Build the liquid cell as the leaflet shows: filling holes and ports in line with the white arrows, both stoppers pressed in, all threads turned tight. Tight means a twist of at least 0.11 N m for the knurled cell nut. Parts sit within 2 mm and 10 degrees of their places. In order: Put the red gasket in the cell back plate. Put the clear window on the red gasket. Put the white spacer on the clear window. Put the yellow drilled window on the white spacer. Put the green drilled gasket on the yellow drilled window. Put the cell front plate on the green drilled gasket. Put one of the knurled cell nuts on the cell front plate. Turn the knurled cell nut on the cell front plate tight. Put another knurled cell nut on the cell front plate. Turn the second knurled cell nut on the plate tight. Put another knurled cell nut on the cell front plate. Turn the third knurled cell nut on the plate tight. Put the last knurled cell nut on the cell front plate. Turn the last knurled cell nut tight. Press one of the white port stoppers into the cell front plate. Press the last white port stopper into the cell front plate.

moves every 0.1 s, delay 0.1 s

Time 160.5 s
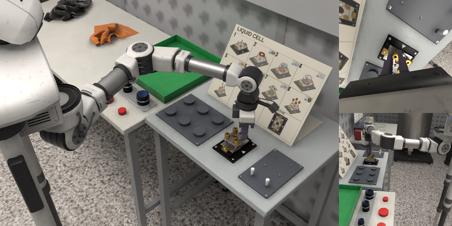C541 R554743500500600500480500402018e469682530

R501500500
R500500500500496499500
R500499500500476500500
R500500500500455500500
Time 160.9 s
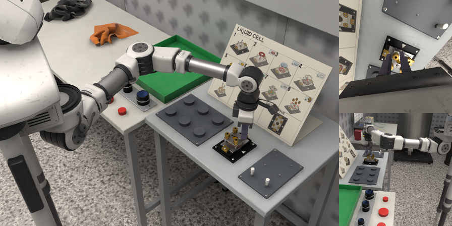C541 R554743500500600500489500401022e469681530

R500500500500443500500
R500500500500440500500
R500500500500440500500
R500500500500440500500e500499500
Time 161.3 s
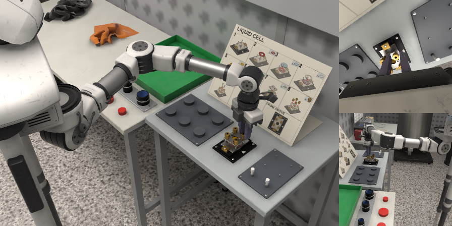C541 R554743500500600500564500424022e469680530

R500500500500440500500
R500500500500440500500
R500500500500440500500
R500500500500440500500
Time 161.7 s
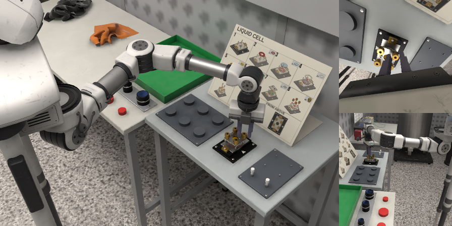C541 R554743500500600500600500496022e469679530

R500500500501440500500
R500500500501440500500
R500500499500440500500
R500500500500440499500
